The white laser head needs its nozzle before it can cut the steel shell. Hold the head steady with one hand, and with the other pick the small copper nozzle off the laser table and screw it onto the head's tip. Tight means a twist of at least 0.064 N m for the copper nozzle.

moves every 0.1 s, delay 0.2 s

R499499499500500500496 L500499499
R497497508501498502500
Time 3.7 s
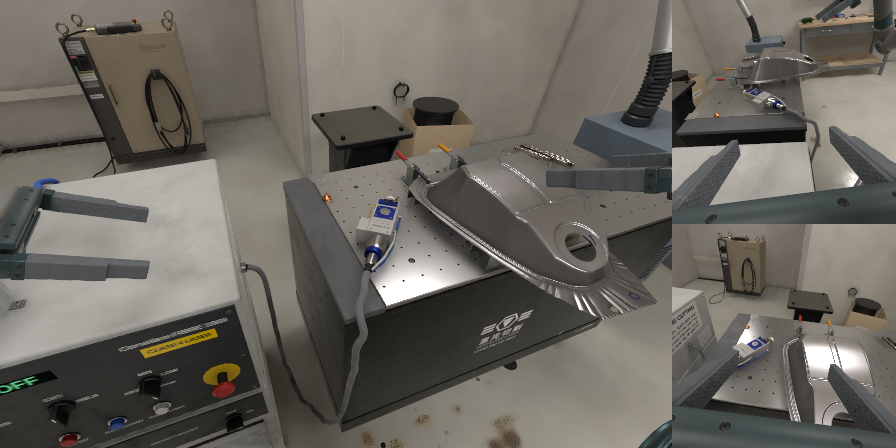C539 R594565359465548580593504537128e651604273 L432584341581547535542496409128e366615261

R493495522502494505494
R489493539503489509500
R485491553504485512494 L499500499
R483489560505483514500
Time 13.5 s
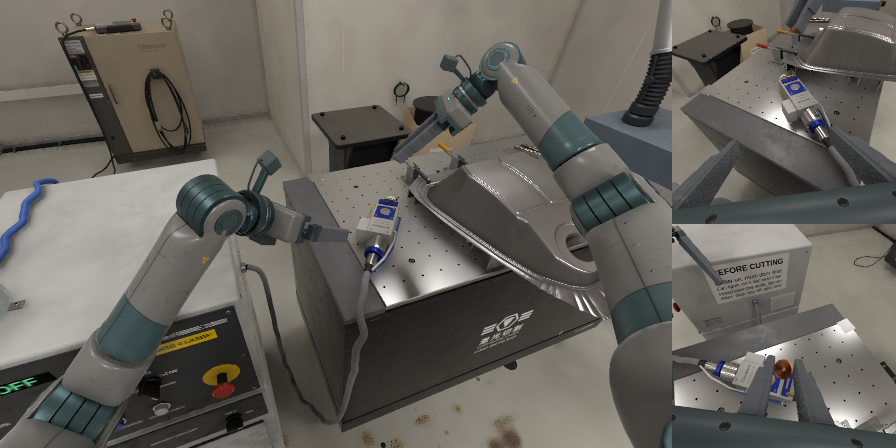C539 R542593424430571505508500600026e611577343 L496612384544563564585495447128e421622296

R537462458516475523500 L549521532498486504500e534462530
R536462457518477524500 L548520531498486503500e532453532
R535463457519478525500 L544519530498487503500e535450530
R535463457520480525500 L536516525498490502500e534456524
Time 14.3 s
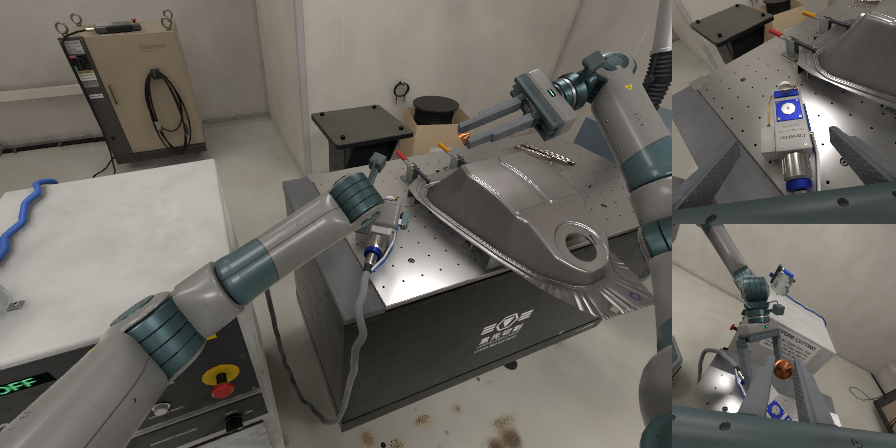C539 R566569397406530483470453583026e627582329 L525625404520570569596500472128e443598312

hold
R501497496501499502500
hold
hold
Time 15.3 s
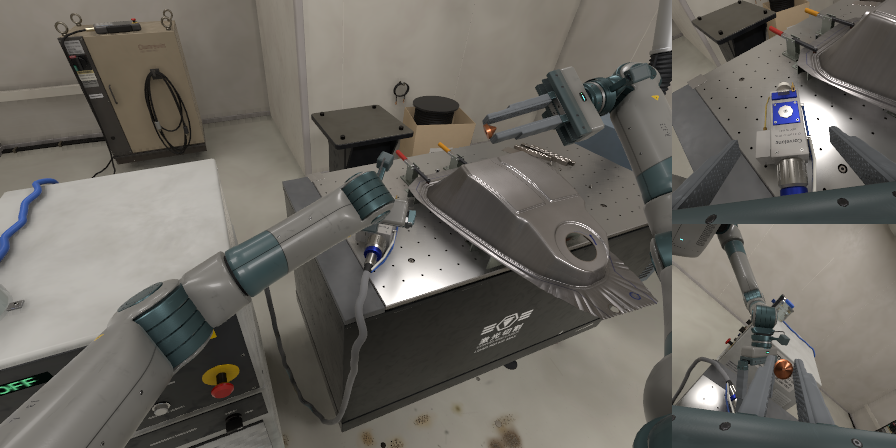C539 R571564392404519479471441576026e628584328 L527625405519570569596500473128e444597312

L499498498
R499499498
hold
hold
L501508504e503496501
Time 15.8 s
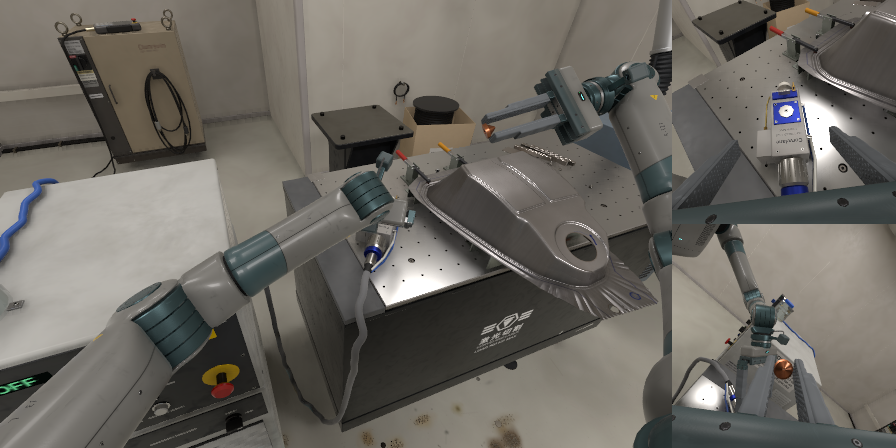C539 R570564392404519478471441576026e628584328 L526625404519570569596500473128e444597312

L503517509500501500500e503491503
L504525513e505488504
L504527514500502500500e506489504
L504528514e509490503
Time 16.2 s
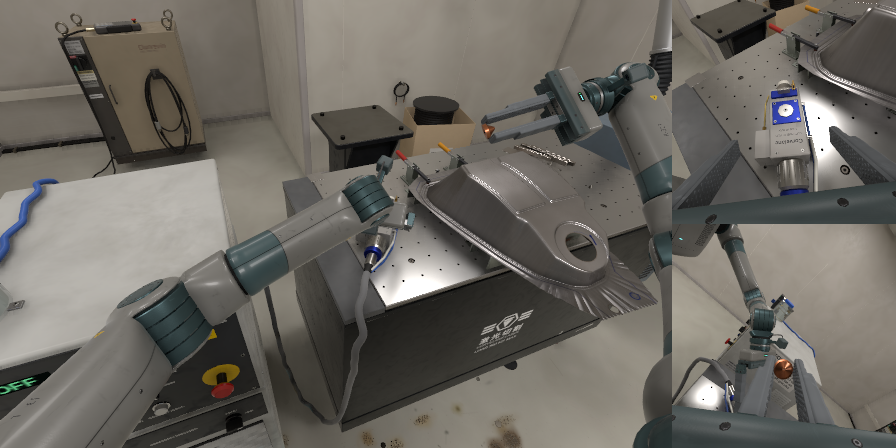C539 R570564392404520479471441576026e628584328 L527630407520570569596500472128e444595313

L504526514501502500500e511491503
L504524513e514495501
L503521511500502500500
L501514507
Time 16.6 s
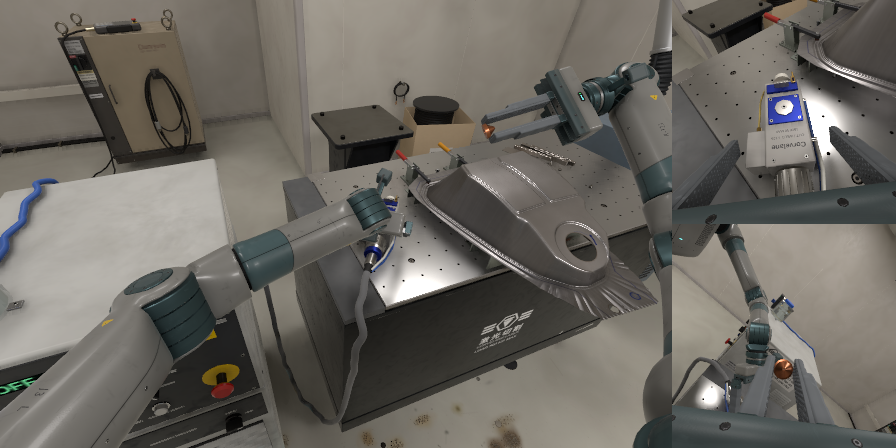C539 R570564392404520479471441576026e628584328 L529639412521570569596500471128e447592314

hold
hold
hold
L500499498500500500460
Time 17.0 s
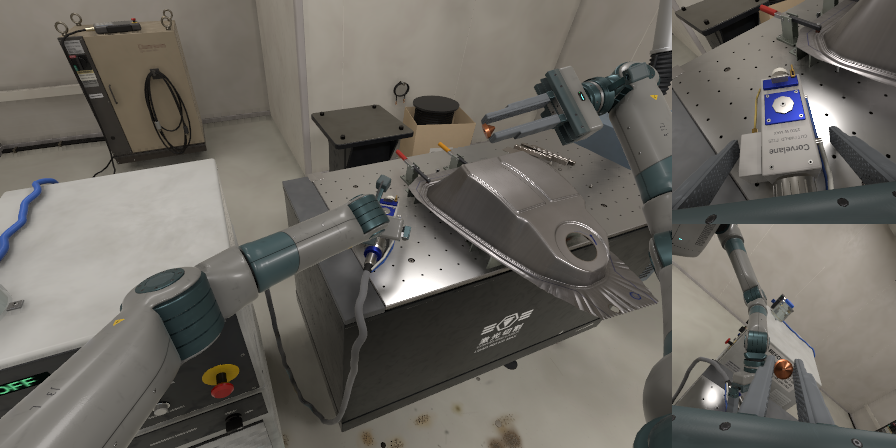C539 R570564392404520479471441576026e628584328 L529643414522570568595500469128e449592314

L500499498500500500460
L500499498500500500460
L500498498501500499460
L500498498501500499490
L500498498500500499490
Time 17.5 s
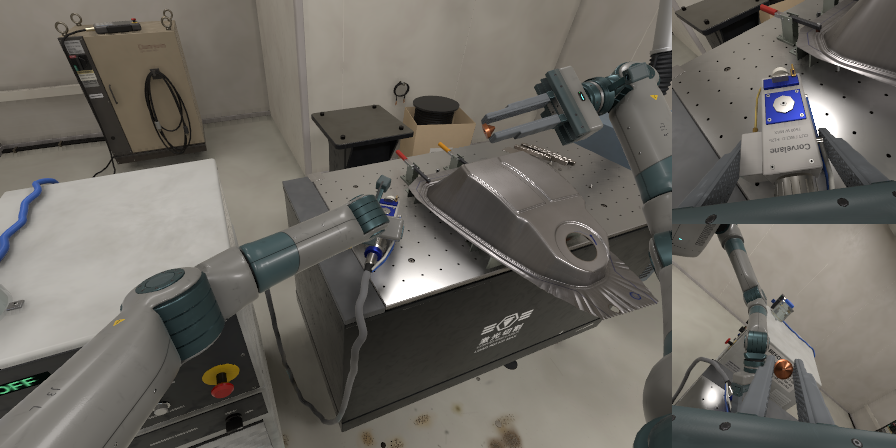C539 R570564392404520479471441576026e628584328 L529643414522570568595500469098e449592314

R499498498 L500498498500500500490
hold
hold
hold
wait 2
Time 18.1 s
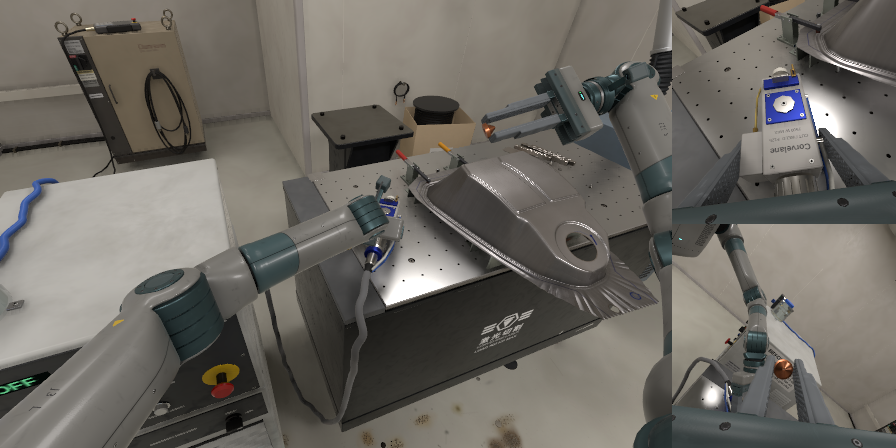C539 R570564392404519479471442576026e628584328 L529643414522570568595500470098e449593313

L500490497
L499483495
L499474494
L499468494
L498468495
L500471494
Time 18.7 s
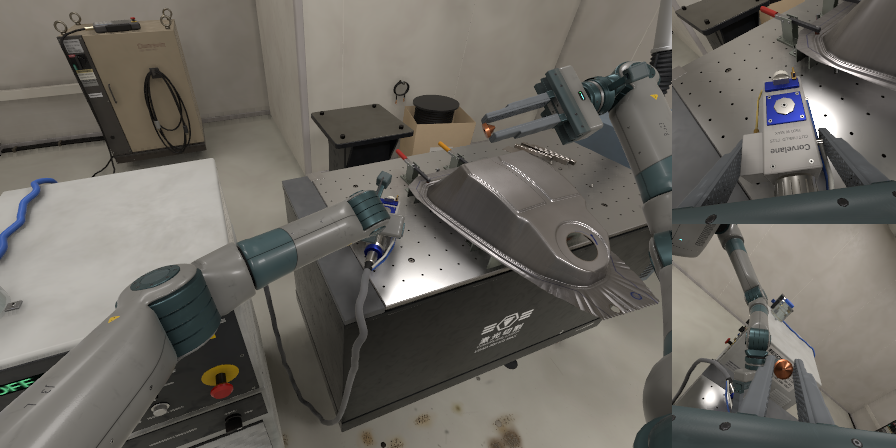C539 R570564392404519478471442576026e628584327 L529639413520571568596501471098e448590314

L498479496
L499486497
hold
L500497497501501499490
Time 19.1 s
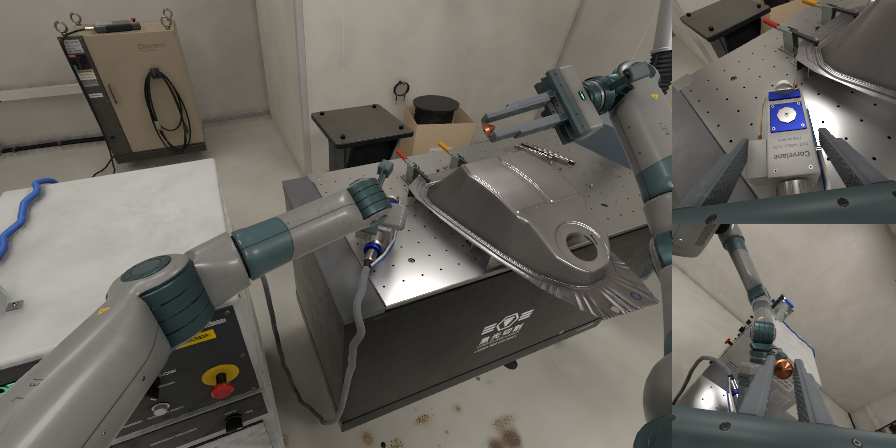C539 R570564392404519478471442576026e628584328 L529632412521570568595501470089e446587315

L498502499500500500460
L498502499500500500460
R499499499 L497502500500499500460
L498502499500500500461
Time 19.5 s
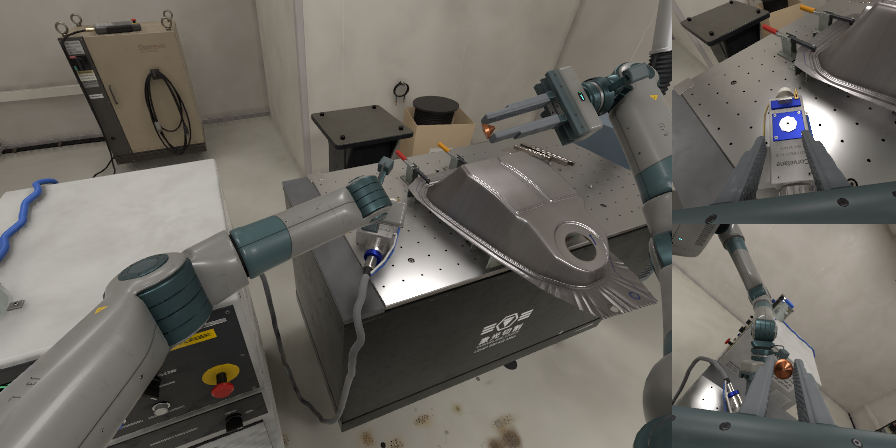C539 R570564392404519479471441576026e627584328 L529631412522569569595500469039e445587316

hold
hold
L500499499500500500500
R499499499
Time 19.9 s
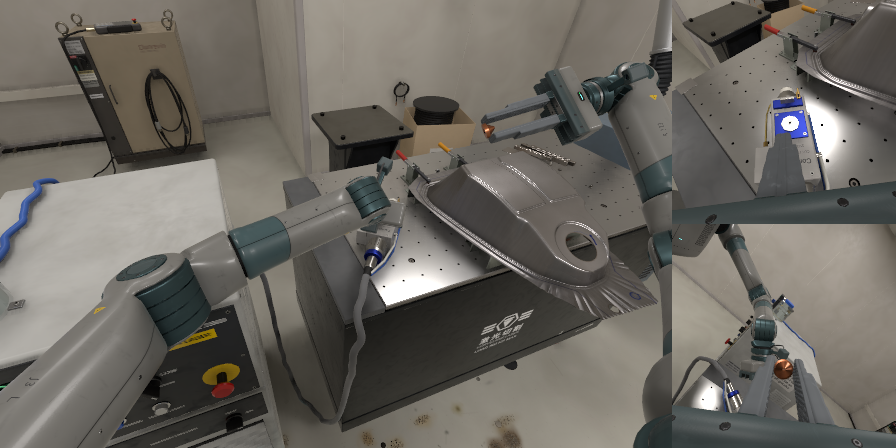C539 R570564392404520478471441576026e627584329 L529631413522569569595500469000e445588316

hold
hold
hold
hold
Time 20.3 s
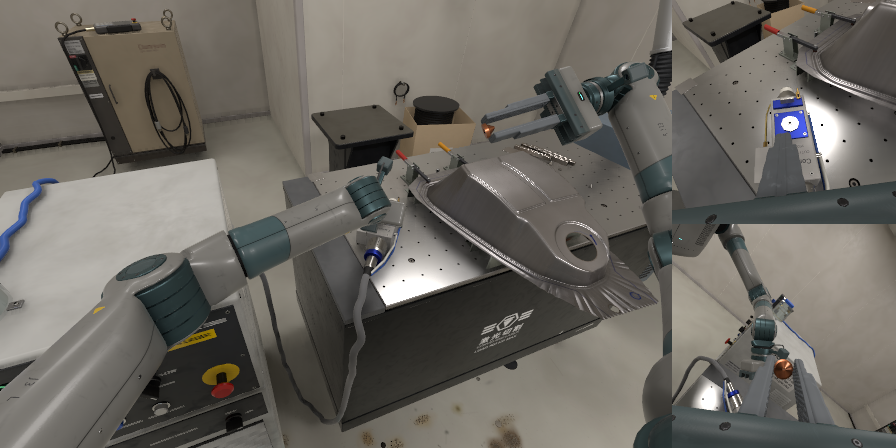C539 R570564392404519479471442576026e627584328 L529631412522569569595500470000e445587315

hold
L499498499500500500538
L499497499500500500540
L500497498500500500540
L500497498500500500540
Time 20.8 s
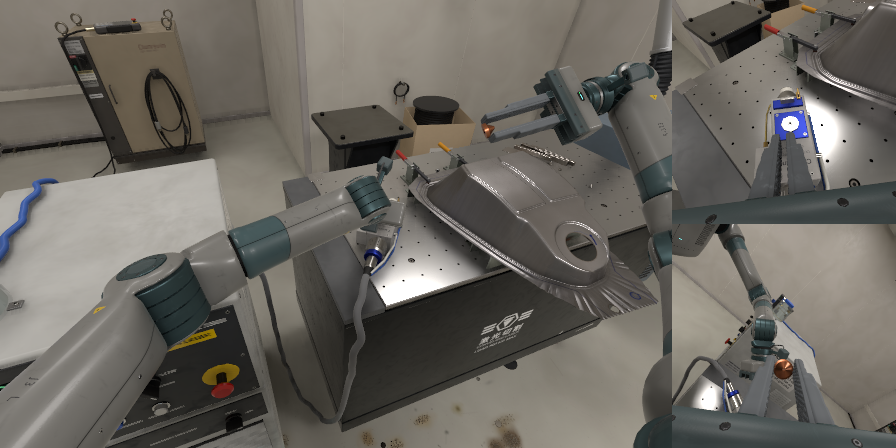C539 R570564392404520479471441576026e627584328 L529631412522569569595500470039e445587315

L500498498500500500540
L499498499500500500540
L499498499500500500540
R500499498
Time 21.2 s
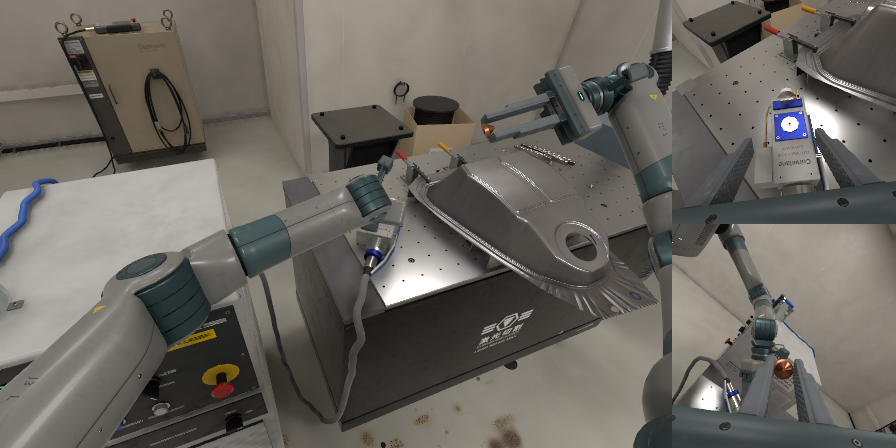C539 R570564392404519478471441576026e627584328 L529631412522569569595500470116e445587315

hold
L500500498
L501508499499501500500
L502518499498501500500
L502525500496501501500
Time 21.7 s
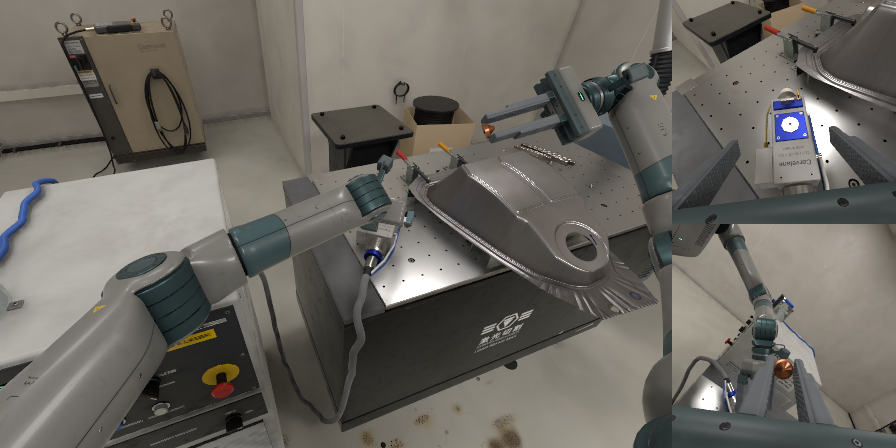C539 R570564392404519478471441576026e627584328 L529631412522569569595500470128e445587315

L503527500496501501500
L503525501496501502500
L502522500496501501500
L502514499
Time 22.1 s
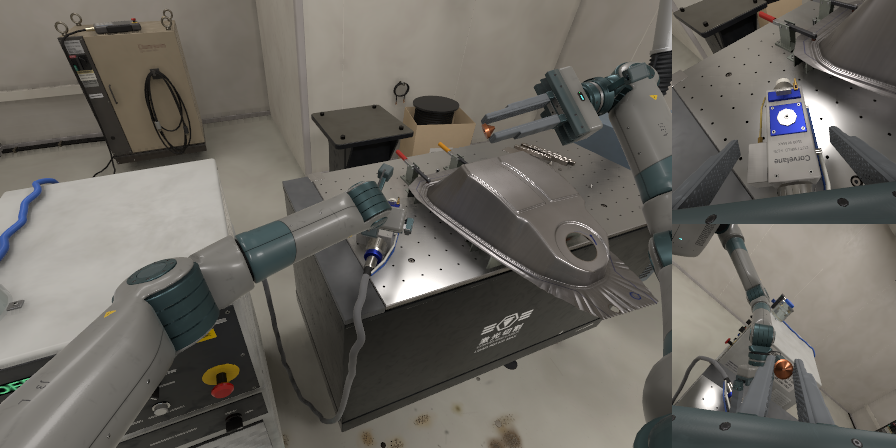C539 R570564392404520479471442576026e627584328 L530639413522572565595500468128e449590314

hold
hold
hold
hold
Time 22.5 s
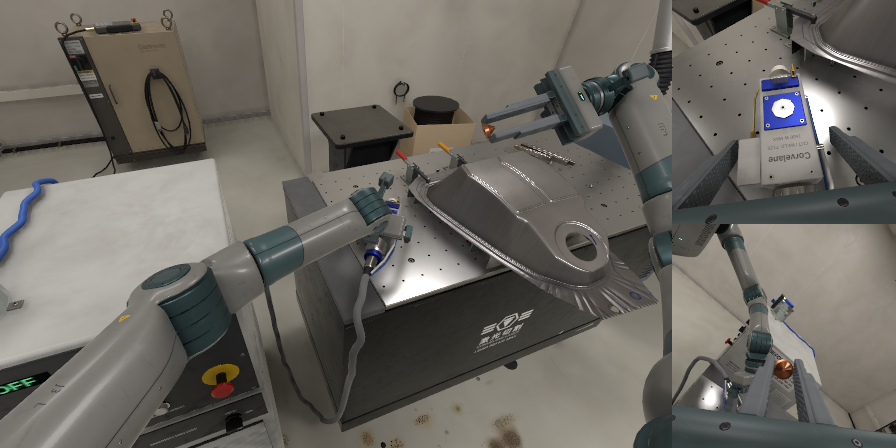C539 R570564392404520479471441576026e627584328 L531644413522575563595500468128e452591314

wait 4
L500498498500500500460
L500498498500500500460
L500498498500500500460
L501498498500500500490
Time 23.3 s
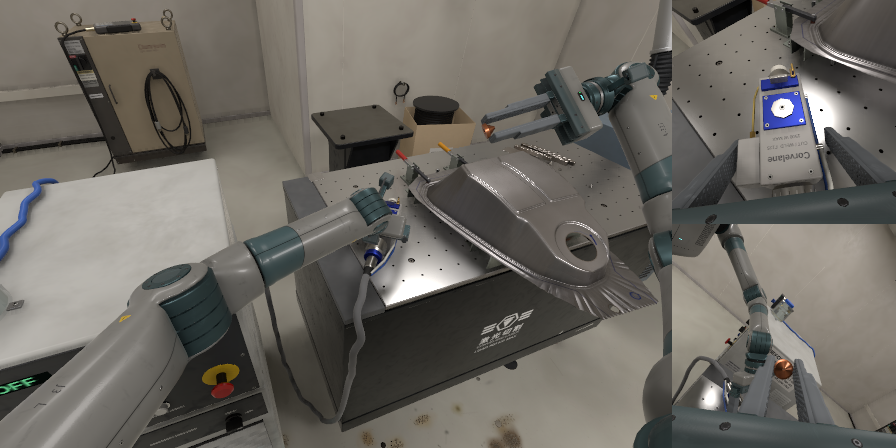C539 R570564392404519479471441576026e628584328 L530644413522575563595500468098e452591314

L500498498500500500490
R499498498 L500498498500500500490
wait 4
R491506492500502499500 L500497496500504500500
R482513487500505498500 L499497492501508500500
R473520481500508497500 L498497487501514500500
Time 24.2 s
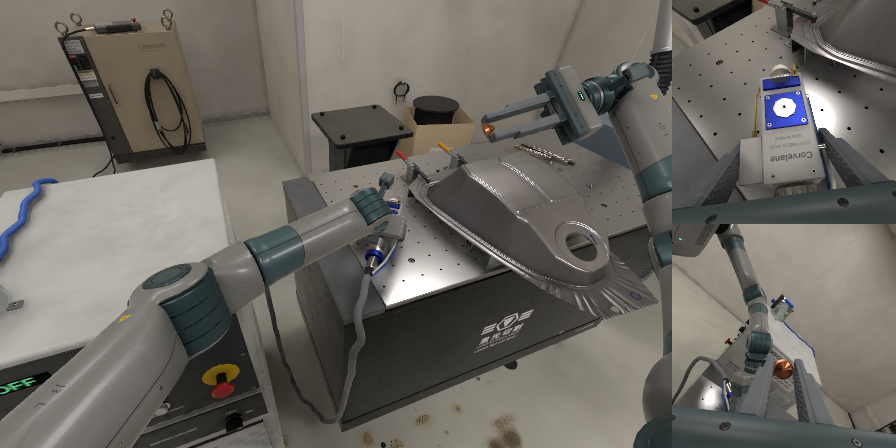C539 R569565392404520479471442576026e628584327 L531644413522575563595500467098e451591314

R468523477500510496500 L496497484501518500500
R465526474499512496500 L495497482500522500500
R463528473498512496500 L494497481500523500500
R462530473498513497500 L494497481500523500500
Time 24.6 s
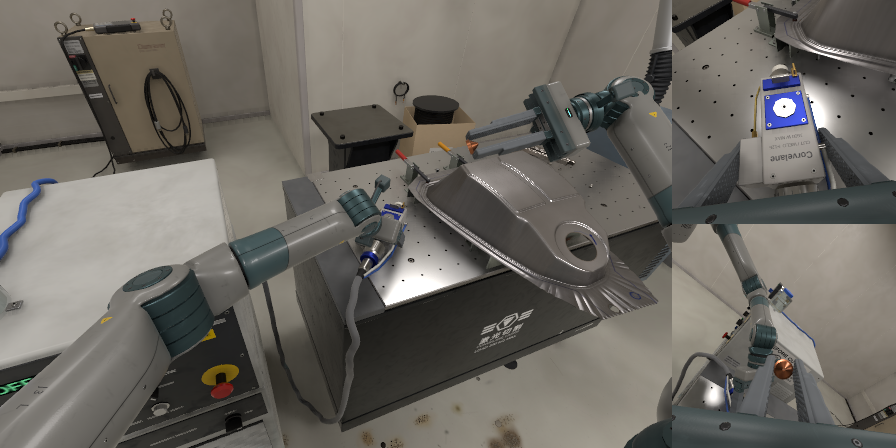C539 R559572386404524489477443579026e637589315 L530644409533574558587500451098e443592314

R463530474498513497500 L494497481500522500500
R464531474498513498500 L494498481500522500500
R467530473498512498500 L493498480500522500500
R471531473497512500500 L493498480500522500500
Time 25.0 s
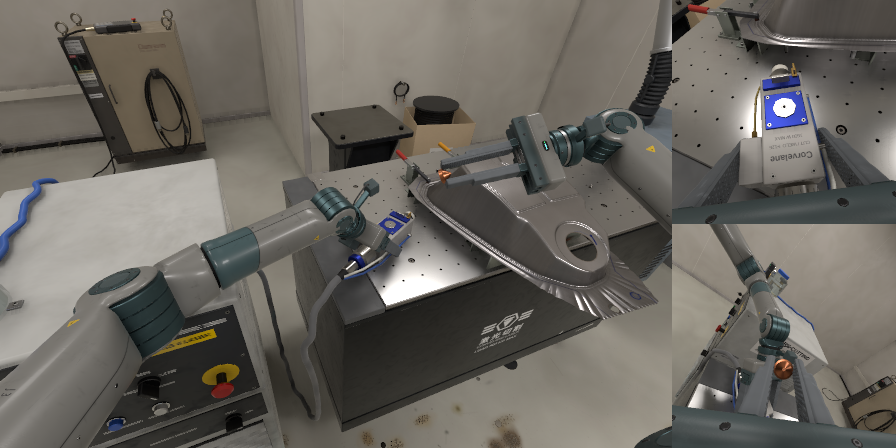C539 R547583378404528504488446583026e646590301 L529644403548575547570500429098e433592313

R475531474497512502500 L493498480500522500500
R481532473497512504500 L493498480500522500500
R486532472497512506500 L493498479500522500500
R491532472496511508500 L493498479500522500500
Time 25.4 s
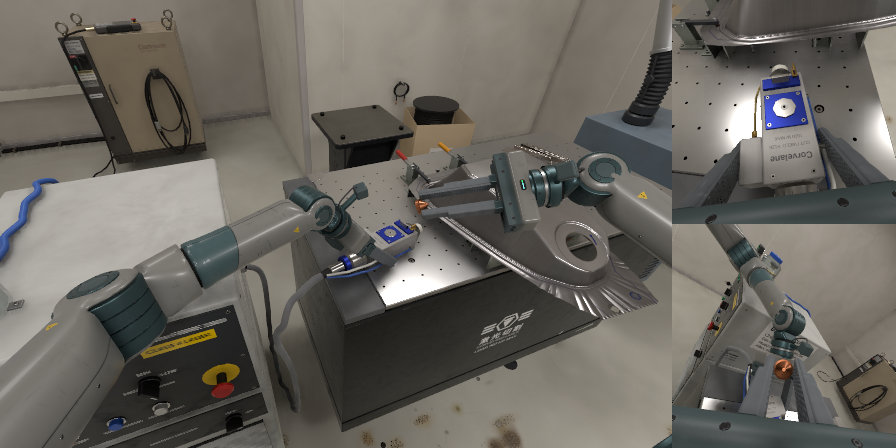C539 R538594369405527516500449586026e649596290 L527644396558575532549500413098e428593313

R495533472496510509500 L493498479500522500500
R500534473495510511500 L493498479500521500500
R504535473495510512500 L493498479500521500500
R509536473495509514500e475552435 L493498479500521500500
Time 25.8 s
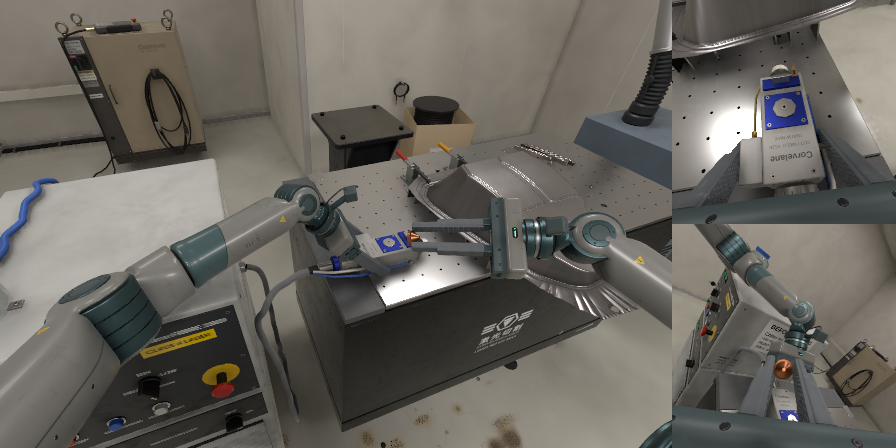C539 R536606361406518528517454587026e647609273 L525644390565574516524500403098e427594312

R512536473495508516500 L493498479500522500500
R518537474495507517500 L493498479500522500500
R522538474495507519500 L492498479500522500500
R524538475495506520500 L492498479500522500500
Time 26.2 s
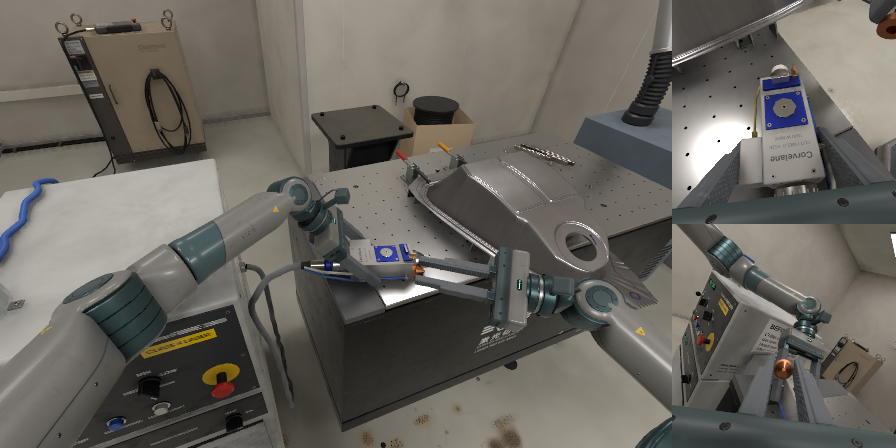C539 R540618352407503537533464587026e637628250 L523644383567574498498500400098e430593313

R525539475495505521500 L491498479500522500500
R525538476495504521500 L492498478500522501500
R526538478495504521500 L491498479500521501500
R524536482495503520500 L492498480500520501500
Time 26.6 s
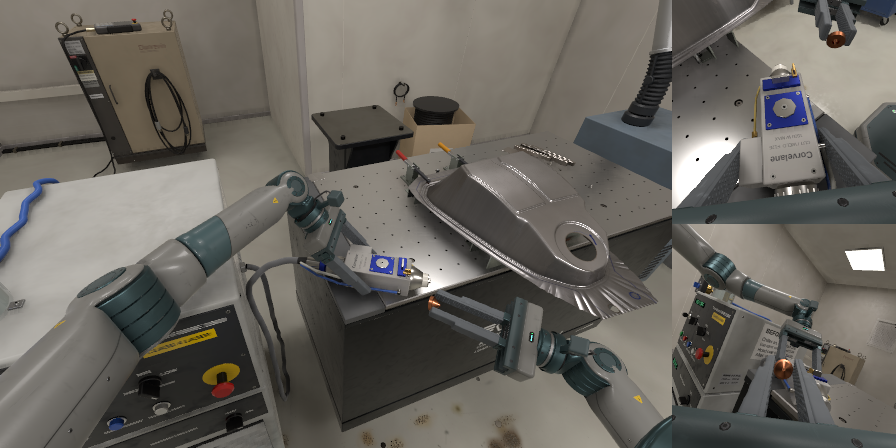C539 R549632344411484543546479586026e618642230 L520644376565574481471501404098e435591314

R520533488496502518500 L492498482499518501500
R515527494497502515500 L493498485499515501500
R511521498498501512500 L495498489499510501500
R506512499498501508500
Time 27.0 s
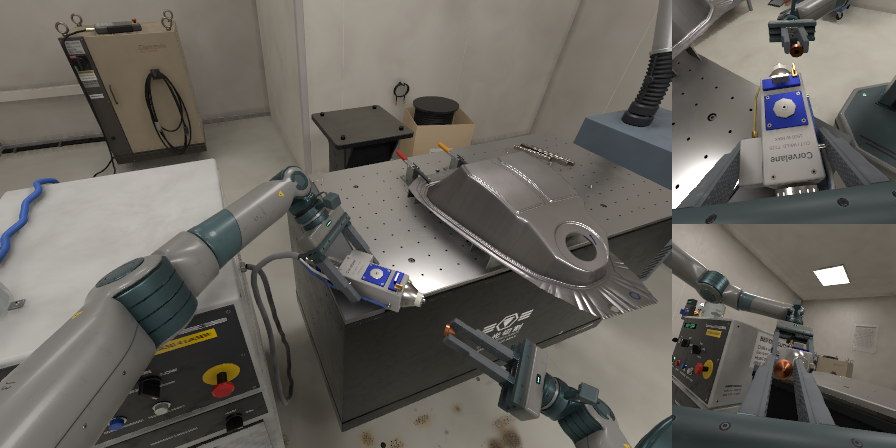C539 R556644339419467548552494585026e605648224 L518644371559574468451501413098e442588316

R502505499499500504500 L498498495500502501500
L498498497500501501500
hold
R500499499
